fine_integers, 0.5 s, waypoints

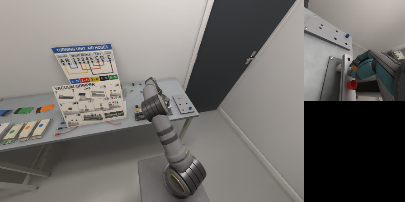R 501 -61 933, -2 0 -100, -56 -83 1, 8, tips 13 29 104, 18 50 105, 3 48 105. Base. Camera 18 142 1518, 68 -15 -72, -21 -98 0
50087,-6147,93312,29962,-9258,-287,761,1318,2887,10428,1834,5025,10524,322,4790,10492,0,0,0

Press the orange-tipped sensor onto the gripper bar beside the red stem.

50086,-6106,93434,29967,-9248,-324,1572,1332,2483,10454,1840,5537,10583,294,5274,10568,0,1,0
